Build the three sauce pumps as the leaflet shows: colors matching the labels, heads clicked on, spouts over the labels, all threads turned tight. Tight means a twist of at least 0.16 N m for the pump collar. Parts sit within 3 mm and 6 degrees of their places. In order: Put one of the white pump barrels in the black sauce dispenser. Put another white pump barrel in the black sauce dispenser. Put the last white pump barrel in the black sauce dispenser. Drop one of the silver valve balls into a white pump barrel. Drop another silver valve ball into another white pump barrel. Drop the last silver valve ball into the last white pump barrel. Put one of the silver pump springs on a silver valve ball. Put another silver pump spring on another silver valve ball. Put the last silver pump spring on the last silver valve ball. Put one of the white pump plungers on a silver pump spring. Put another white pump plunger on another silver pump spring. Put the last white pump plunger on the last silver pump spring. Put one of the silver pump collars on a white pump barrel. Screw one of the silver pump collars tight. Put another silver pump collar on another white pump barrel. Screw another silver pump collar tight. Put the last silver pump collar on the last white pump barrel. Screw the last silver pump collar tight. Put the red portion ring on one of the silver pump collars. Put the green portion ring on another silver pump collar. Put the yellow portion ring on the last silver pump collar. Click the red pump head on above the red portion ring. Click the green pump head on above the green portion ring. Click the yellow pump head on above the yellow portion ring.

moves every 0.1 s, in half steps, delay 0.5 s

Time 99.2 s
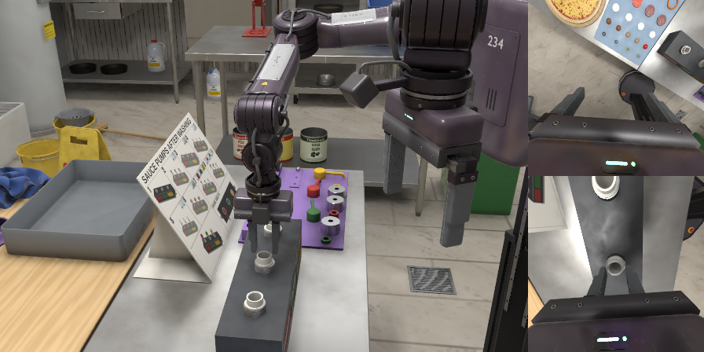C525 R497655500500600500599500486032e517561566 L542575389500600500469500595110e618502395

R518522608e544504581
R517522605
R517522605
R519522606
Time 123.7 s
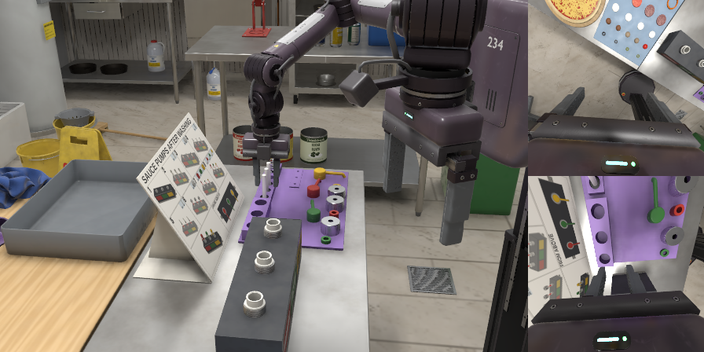C525 R498660583500600500599500486036e553556620 L542575390500600500469500595110e618502396

R506508607
R506508607
R507508606
R507508606
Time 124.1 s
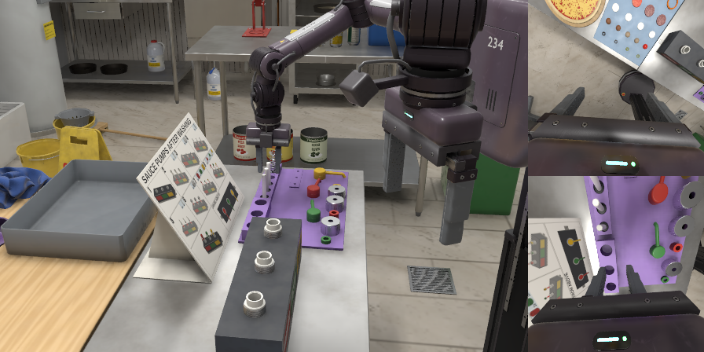C525 R499662607500600500599500486036e563558624 L542575390500600500469500595110e618502396

R506508607
R507512606
R506520596
R504524566
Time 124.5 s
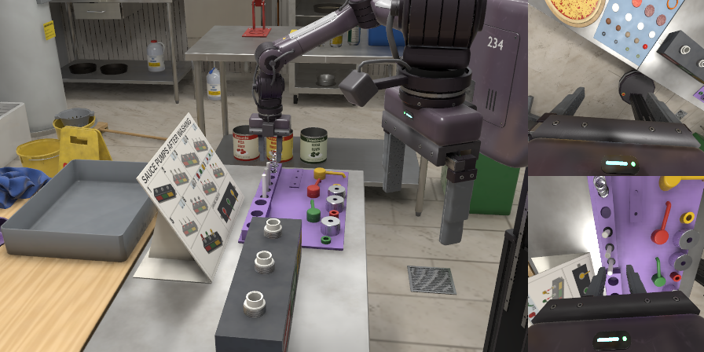C525 R500664631500600500599500485036e565559625 L542575390500600500469500595110e618502396

R502526534
R504516512
hold
hold
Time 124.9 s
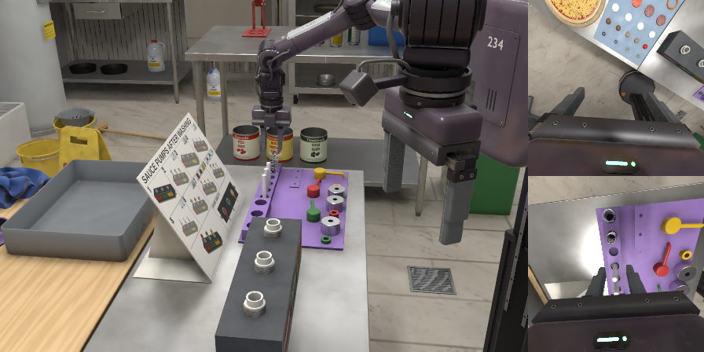C525 R501667652500600500599500486036e558560622 L542575390500600500469500595110e618502396

hold
R501498498
hold
R501506498
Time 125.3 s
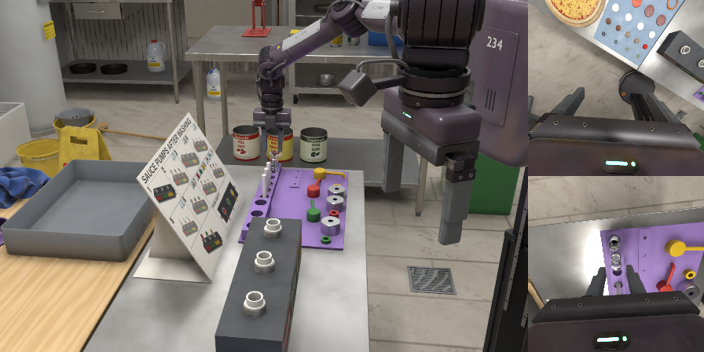C525 R501672659500600500599500486036e554562620 L542575390500600500469500595110e618502396

R500522496
R500534496
R502536497
R504526498
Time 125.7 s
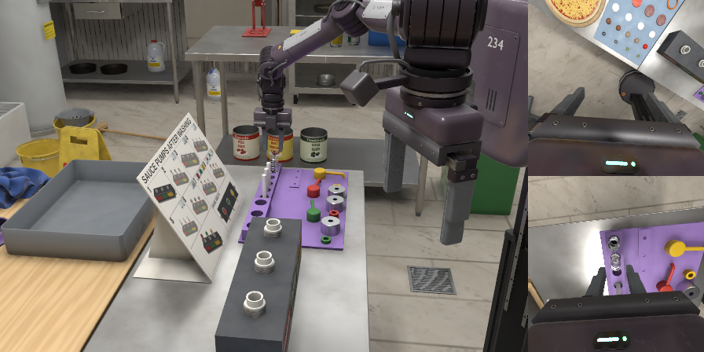C525 R501672659500600500599500485036e554562620 L542575390500600500469500595110e618502396

R503510499500500500500
hold
R504496498
R504496498500500500479
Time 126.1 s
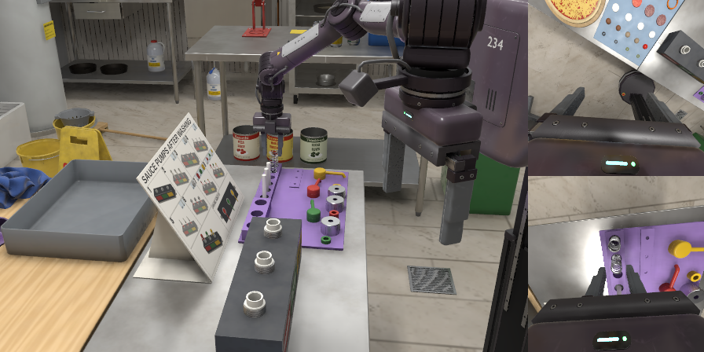C525 R501678659500600500599500486036e551566618 L542575390500600500469500595110e618502396

hold
hold
hold
hold
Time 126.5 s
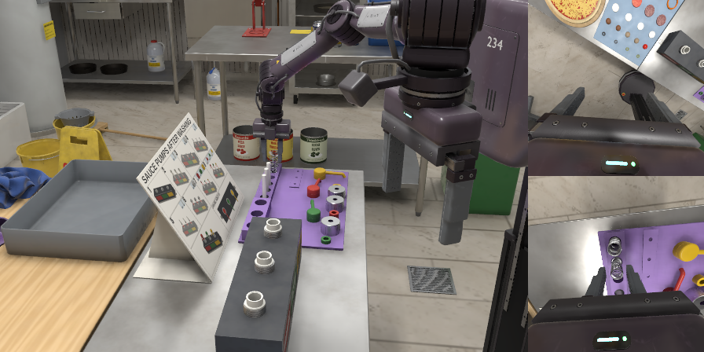C525 R501680659500600500599500485036e550567617 L542575390500600500469500595110e618502396

hold
hold
hold
R503498499500500500490
